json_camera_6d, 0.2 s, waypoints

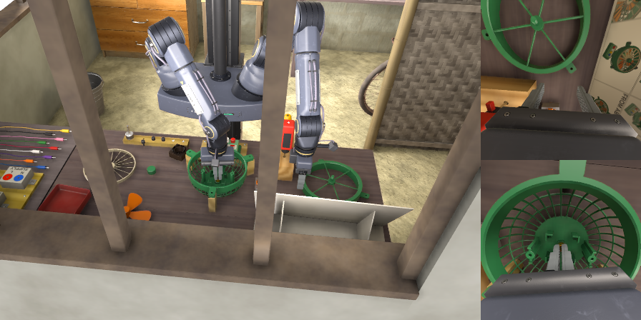R -80 56 1476, -2 73 68, -100 3 -6, 4. L 202 60 1396, -2 73 68, -10 68 -73, 65. Base. Camera 1085, 1 -73 -68
{"right": {"position": [-0.080, 0.056, 1.476], "rotation": [0.065, 0.680, -0.731, -0.998, 0.032, -0.059], "gripper": 0.004}, "left": {"position": [0.202, 0.060, 1.396], "rotation": [0.995, 0.082, -0.064, -0.103, 0.675, -0.731], "gripper": 0.065}, "base": [0.000, 0.000, 0.000]}

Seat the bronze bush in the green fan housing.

{"right": {"position": [-0.081, 0.063, 1.483], "rotation": [0.065, 0.681, -0.730, -0.998, 0.032, -0.059], "gripper": 0.007}, "left": {"position": [0.202, 0.060, 1.396], "rotation": [0.995, 0.082, -0.064, -0.103, 0.675, -0.730], "gripper": 0.065}, "base": [0.000, 0.000, 0.000]}
